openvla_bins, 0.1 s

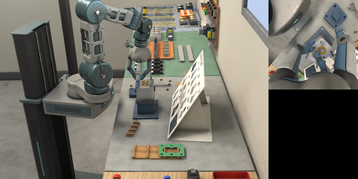R 21 -63 1766, -6 89 46, 100 8 -3, 5, tips 0 -11 157, 97 0 156, 0 13 157, -97 0 156. Base. Camera 1713, -5 -90 -44

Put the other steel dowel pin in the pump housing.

128 130 129 128 128 128 0 128 128 128 128 128 128 128 128 128 128 128 128 128 128 128
